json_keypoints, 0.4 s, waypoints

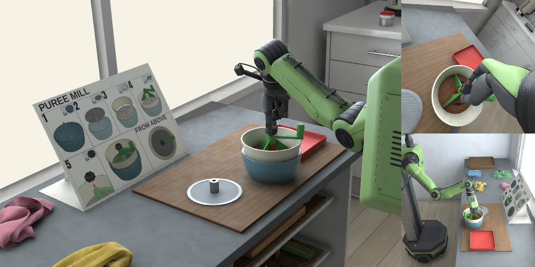R 585 -416 149, -10 22 -97, 34 -91 -24, 17, tips 15 24 124, 15 68 126, 6 43 74, -10 40 66. Base. Camera -189 808 764, 59 -70 -40, -78 -62 -5
{"arm": {"points": [597.7, -442.0, 265.1, 579.0, -399.2, 153.0, 591.5, -433.0, 144.1], "thumb": [15.1, 23.7, 124.4], "index": [15.2, 68.4, 125.5], "middle": [5.8, 43.1, 74.1], "ring": [-10.0, 40.4, 66.0]}, "base": [0.0, 0.0, 0.000]}

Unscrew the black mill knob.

{"arm": {"points": [625.6, -402.1, 261.6, 577.9, -408.5, 151.2, 594.5, -418.7, 146.4], "thumb": [16.3, 45.4, 118.4], "index": [18.0, 48.9, 119.2], "middle": [6.9, 43.2, 69.3], "ring": [-10.0, 40.4, 61.3]}}
